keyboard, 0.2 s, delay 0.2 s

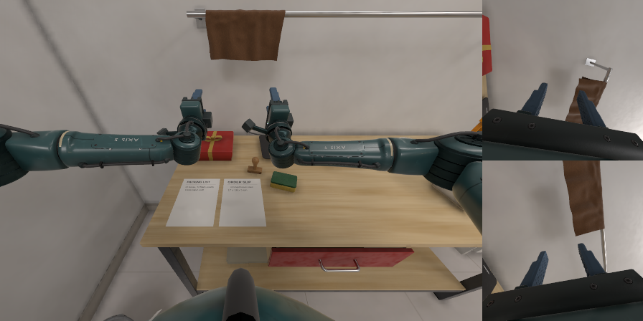R 97 165 520, -2 -31 95, 1 -95 -31, 55. L -128 168 510, -2 -17 99, 1 -99 -17, 55. Base. Head 0 38. Camera 1218, 0 62 79, 100 0 0

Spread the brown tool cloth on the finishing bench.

R> d1 r17 w22 i4 L> d13 r19 w25 i6
